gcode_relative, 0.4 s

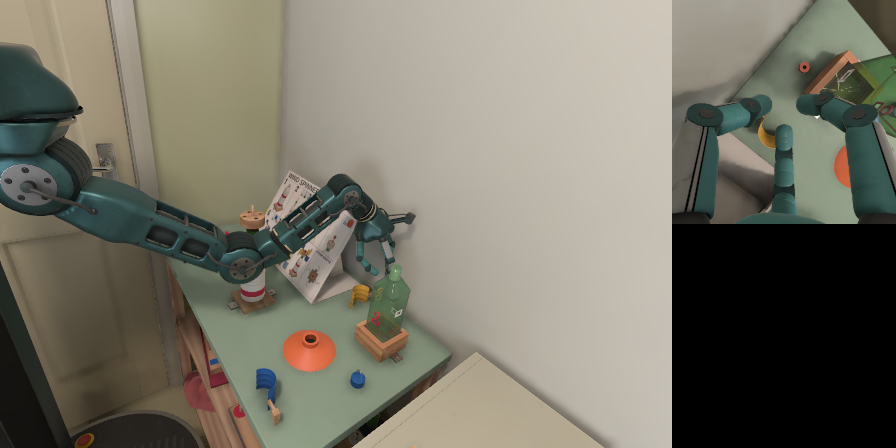R 718 -12 142, 29 -26 -92, -85 -51 -13, 27, tips 0 -22 153, 19 11 152, -19 11 153. Base. Camera 306 -601 587, 37 82 -43, 93 -36 11

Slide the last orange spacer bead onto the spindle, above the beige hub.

G91 G1 X0.0 Y0.0 Z-38.1 A0.0 B0.0 C0.0 S27.2
